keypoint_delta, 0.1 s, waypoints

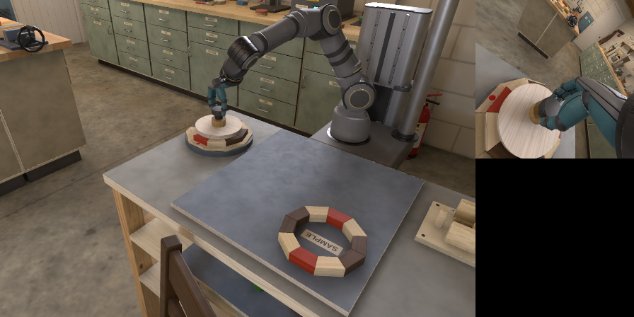R -52 434 928, 1 100 -2, -58 2 81, 36, tips 11 14 104, 18 62 105, 3 63 105. Base. Camera 535, 1 55 84, 100 -1 0

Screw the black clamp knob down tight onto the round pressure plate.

R501501498463502510535499503t505528492i499484496m501493498 B501500500
